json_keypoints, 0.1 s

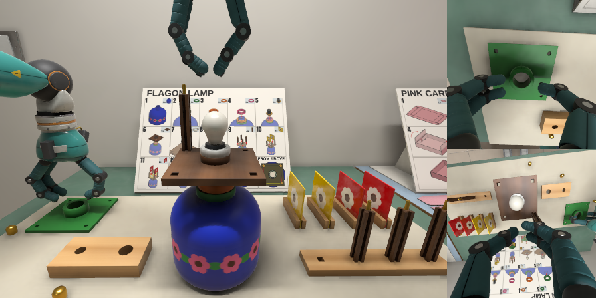R 519 20 306, 1 1 -100, 4 100 1, 8, tips 0 -14 145, 12 8 144, -12 15 146. L 599 313 50, 0 0 -100, 0 -100 0, 48, tips 0 34 130, 12 -32 131, -12 -32 131. Base. Head 0 17. Camera 199 1 282, 96 0 -29, 0 -100 0
{"right": {"points": [517.8, 19.3, 425.6, 518.0, 5.9, 305.6, 519.1, 34.1, 305.7], "thumb": [0.0, -13.6, 144.8], "index": [11.5, 8.3, 144.1], "middle": [-11.5, 15.1, 146.1]}, "left": {"points": [599.5, 313.3, 170.0, 599.2, 279.3, 49.9, 599.0, 347.6, 50.0], "thumb": [0.0, 33.6, 130.0], "index": [11.5, -31.6, 130.8], "middle": [-11.5, -32.0, 130.9]}, "base": [0.0, 0.0, 0.000], "head": [0.000, 0.300]}

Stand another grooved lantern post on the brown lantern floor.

{"right": {"points": [507.5, -40.6, 407.6, 503.6, -59.9, 287.2, 509.2, -15.6, 288.1], "thumb": [0.0, -20.6, 145.2], "index": [11.5, 20.3, 146.1], "middle": [-11.5, 20.8, 147.0]}, "left": {"points": [599.9, 312.8, 169.3, 599.5, 278.7, 49.3, 599.3, 347.2, 49.4], "thumb": [0.0, 33.8, 130.3], "index": [11.5, -31.7, 130.7], "middle": [-11.5, -31.9, 131.0]}, "base": [0.1, 0.0, 0.000]}
